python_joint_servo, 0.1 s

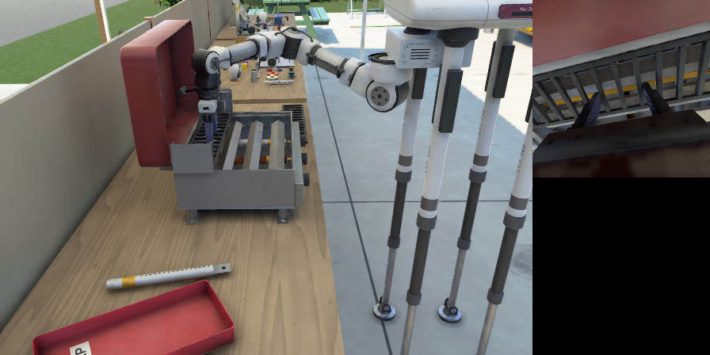R joints 35 110 -91 90 -70 89 54, 776 108 166, 1 0 -100, 0 -100 0, 70. Torso joints 582. Base. Camera 545 1379 674, 5 -89 -45, -100 -4 -3
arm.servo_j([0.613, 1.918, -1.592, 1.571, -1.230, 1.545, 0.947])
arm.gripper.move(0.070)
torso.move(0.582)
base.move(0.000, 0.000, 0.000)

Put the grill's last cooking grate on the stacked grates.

arm.servo_j([0.673, 1.924, -1.531, 1.692, -1.223, 1.560, 1.021])
arm.gripper.move(0.060)
torso.move(0.584)
base.move(0.000, 0.000, 0.001)
